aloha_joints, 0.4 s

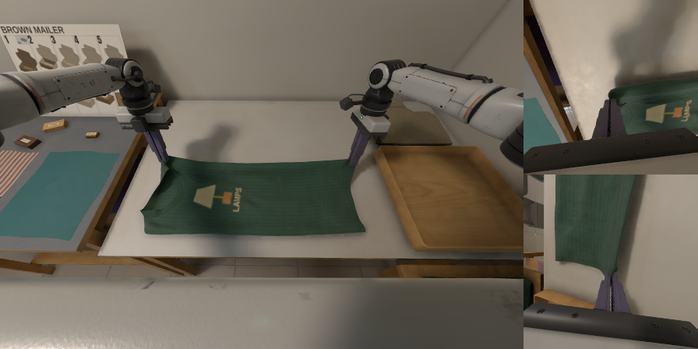R joints 81 33 -96 55 95 -90 112, 532 -301 859, -25 -1 -97, 97 0 -25, 4. L joints 86 33 -108 52 -76 85 17, 541 328 861, -22 0 -98, 0 -100 0, 2. Torso joints 400. Base. Head 0 56. Camera 141 0 1357, 56 0 -83, 0 -100 0
[1.507, 0.580, -1.888, 0.905, -1.325, 1.475, 0.291, 0.02, 1.407, 0.569, -1.667, 0.952, 1.651, -1.574, 1.950, 0.03, 0.400, 0.000, 0.000, 0.000, 0.002, 0.979]

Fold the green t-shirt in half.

[1.472, 0.521, -1.884, 0.793, -1.330, 1.450, 0.244, 0.00, 1.379, 0.506, -1.649, 0.823, 1.629, -1.554, 1.887, 0.00, 0.400, 0.000, 0.000, 0.000, 0.003, 0.977]
